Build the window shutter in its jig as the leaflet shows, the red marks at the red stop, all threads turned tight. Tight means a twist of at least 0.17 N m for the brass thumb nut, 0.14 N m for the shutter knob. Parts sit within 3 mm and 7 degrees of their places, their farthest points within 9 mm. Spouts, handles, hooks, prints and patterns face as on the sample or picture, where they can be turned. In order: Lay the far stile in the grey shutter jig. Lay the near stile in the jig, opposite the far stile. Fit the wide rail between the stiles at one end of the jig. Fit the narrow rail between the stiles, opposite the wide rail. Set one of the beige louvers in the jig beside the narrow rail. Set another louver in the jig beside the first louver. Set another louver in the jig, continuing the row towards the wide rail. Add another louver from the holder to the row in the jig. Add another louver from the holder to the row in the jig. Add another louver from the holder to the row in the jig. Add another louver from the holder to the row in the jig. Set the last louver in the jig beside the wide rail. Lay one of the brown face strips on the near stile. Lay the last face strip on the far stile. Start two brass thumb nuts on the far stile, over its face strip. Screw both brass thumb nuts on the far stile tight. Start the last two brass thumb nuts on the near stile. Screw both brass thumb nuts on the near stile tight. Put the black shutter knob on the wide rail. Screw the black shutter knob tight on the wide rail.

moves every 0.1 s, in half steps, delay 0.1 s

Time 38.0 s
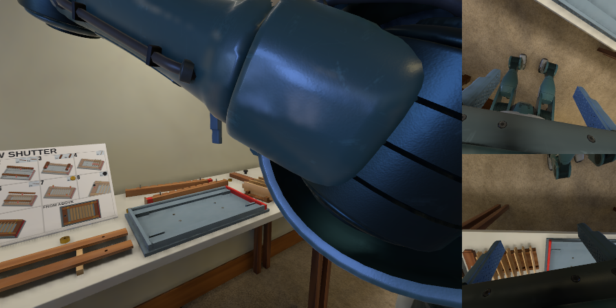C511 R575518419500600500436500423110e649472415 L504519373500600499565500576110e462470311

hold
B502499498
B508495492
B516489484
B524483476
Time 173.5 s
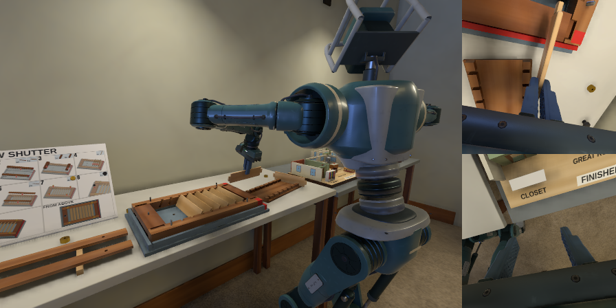C511 R656562531500600501584500555063e722505495 L518573492486597522439474575005e479504422

L414496430507434508500e489498424
L413496426505432511500e494498426
L414496424505432511500e498500432
L415498421504434511500e500502433
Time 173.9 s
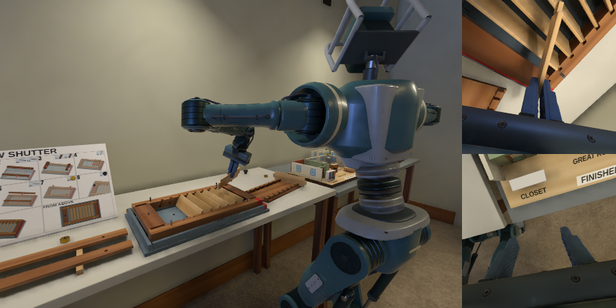C511 R656561531500600501584500555063e722505495 L499572477471594516413467537005e477504404

L417494421502434512500
L419496418500434513500
L419496414500432513500
L423498413497434511500
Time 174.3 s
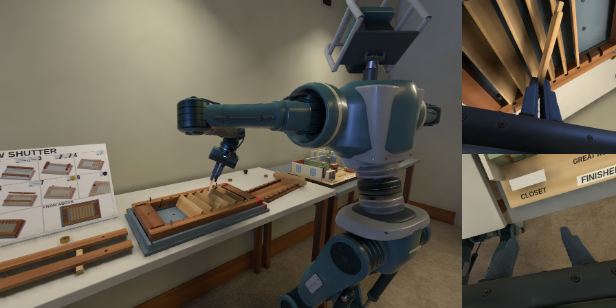C511 R656562531500600501584500555063e722505495 L481571459458591500409458492005e478505390

L426500416497438511500
L434510426497450509500
L448528447497468505500
L465536469499484502500
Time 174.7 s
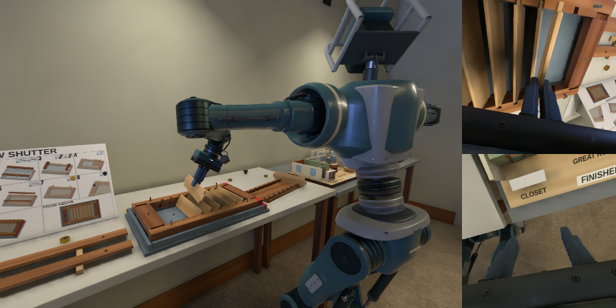C511 R656562531500600501584500555063e722505495 L466571442456587480425451455005e480506380

L479532486
L488520495
hold
L500502500
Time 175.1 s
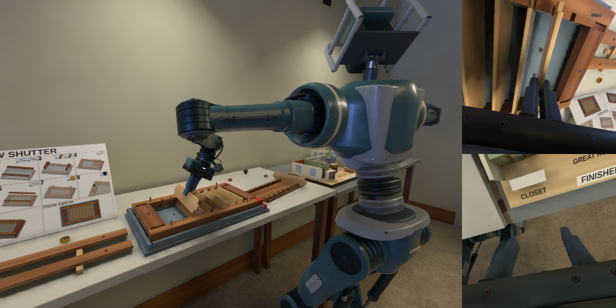C511 R656562531500600501584500555063e722505495 L461578437456587476429450450005e480507379

hold
hold
hold
L495508497
L492518494
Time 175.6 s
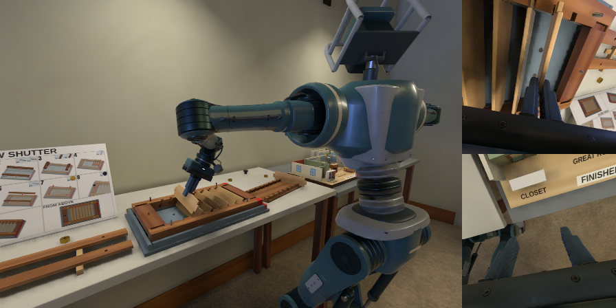C511 R656562531500600501584500555063e722505495 L460579437456587476429450450005e480507379

L489526491
L486528490
L486530490501502502500
L487526491
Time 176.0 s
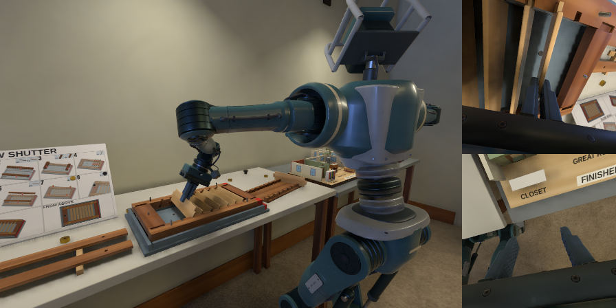C511 R656562531500600501584500555063e722505495 L458584435456587476429450450005e480507379

L494518494
L499508496499500498500
L499504498497498497500
L499504498494496495500
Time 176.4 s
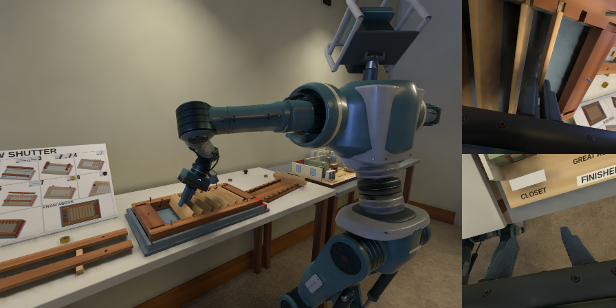C511 R656562531500600501584500555063e722505495 L457587434456587476429450451005e480508379

L497506497493496496500
L495508497494496495500
L495508497495496497500
L496508499498498499500
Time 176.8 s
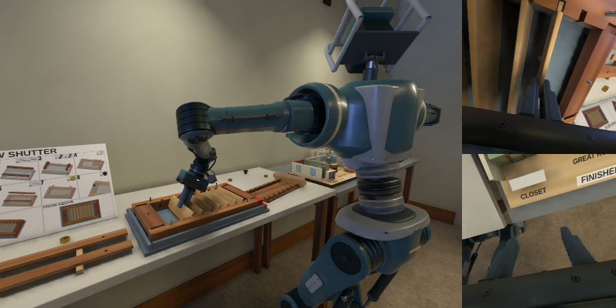C511 R656562531500600501584500555063e722505495 L456588434459587471429450450005e480508381

hold
L498502501
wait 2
L498502501500500500511
hold
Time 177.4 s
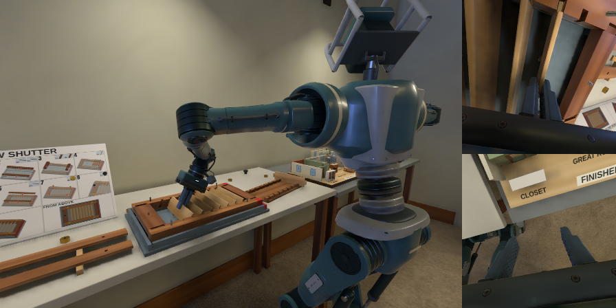C511 R656562531500600501584500555063e722505495 L455589434460587470429450450005e479509382

hold
hold
L505492503
L511480507
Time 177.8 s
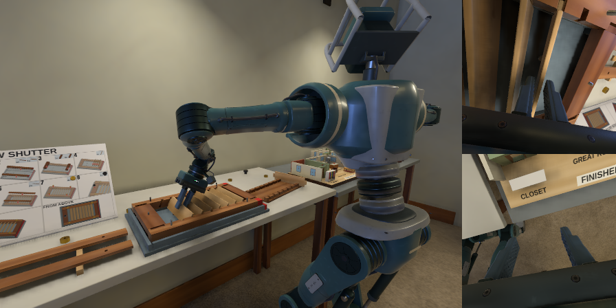C511 R656562531500600501584500555063e722505495 L455589434460587470429450450016e479509382

L519466513
L527452519500502500500
L541448531501514498500
L561454550503530495500e494488514
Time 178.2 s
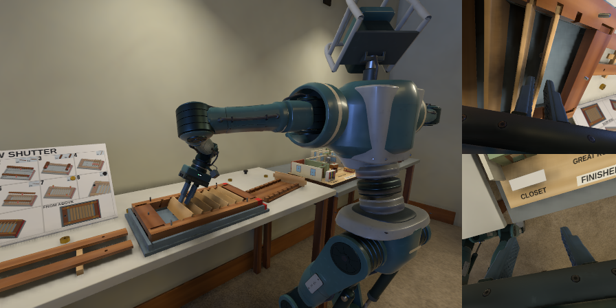C511 R656562531500600501584500555063e722505495 L460581437459587471428450452016e479508382

L576470565504546493500e492488530
L585488574503556491500
L588500576503562489500
L590502577503566489500
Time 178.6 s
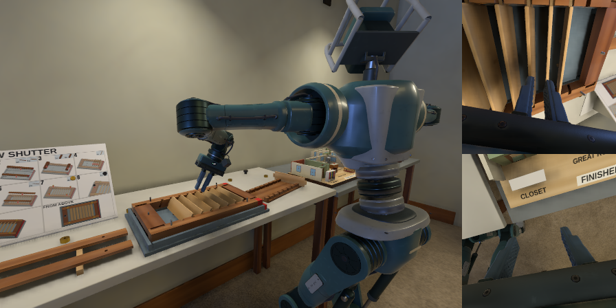C511 R656562531500600501584500555063e722505495 L474576449457589486415455474016e478506387

L592502576500566487500
L592502574498564488500
L592502574498564488500e498496570
L592502574496564489500e502494575
